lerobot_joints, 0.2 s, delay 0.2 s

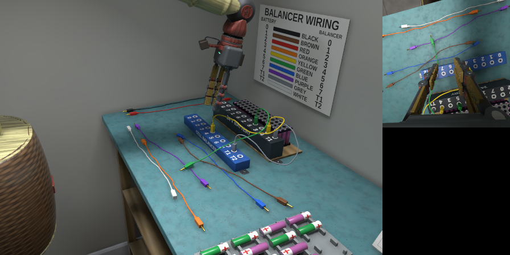R joints 6 29 50 31 1 83 5, 704 -65 188, -24 4 -97, 20 98 -1, 40. Torso joints 299. Base. Camera 239 -877 576, 38 80 -45, 90 -43 0
{"j1.pos": 5.9, "j2.pos": 28.9, "j3.pos": 50.2, "j4.pos": 31.3, "j5.pos": 0.9, "j6.pos": 83.4, "j7.pos": 5.2, "grip.pos": 30, "t1.pos": 299.4, "forward.pos": 0.0, "left.pos": 0.0, "turn_left.pos": 0.0}

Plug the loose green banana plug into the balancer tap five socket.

{"j1.pos": 6.8, "j2.pos": 12.7, "j3.pos": 61.5, "j4.pos": 41.4, "j5.pos": 2.0, "j6.pos": 67.5, "j7.pos": 32.0, "grip.pos": 30, "t1.pos": 299.3, "forward.pos": 0.0, "left.pos": 0.0, "turn_left.pos": 0.0}
